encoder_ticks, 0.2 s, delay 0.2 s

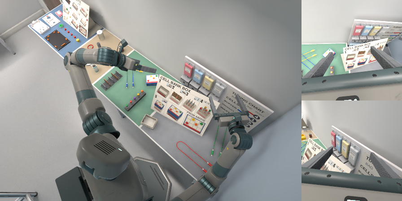R joints 43 2 -14 107 -126 79 -19, 697 56 1237, 46 84 -29, 88 -48 1, 128. L joints 22 85 25 144 -88 94 73, 433 415 1322, 68 -5 -73, 24 -93 29, 128. Torso joints 824. Camera 190 -171 2148, 17 42 -89, 85 -52 -8
2538,2072,1885,3268,619,2951,1837,128,2296,3014,2333,3681,1047,3115,2883,128,824

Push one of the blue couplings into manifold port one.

2536,2070,1862,3275,618,2972,1846,106,2290,2989,2318,3663,1043,3079,2823,73,824
